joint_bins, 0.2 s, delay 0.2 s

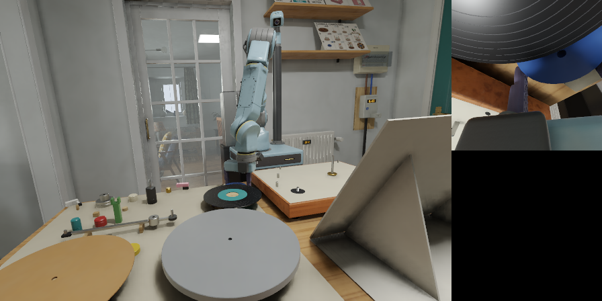R joints 12 43 -15 122 30 22 -26, 448 -172 25, 0 0 -100, -60 -80 0, 71. Torso joints 592. Base. Camera 1113 -374 287, -96 19 -19, 20 98 -5

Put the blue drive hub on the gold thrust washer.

131 124 130 136 130 123 126 230 128 128 128 128
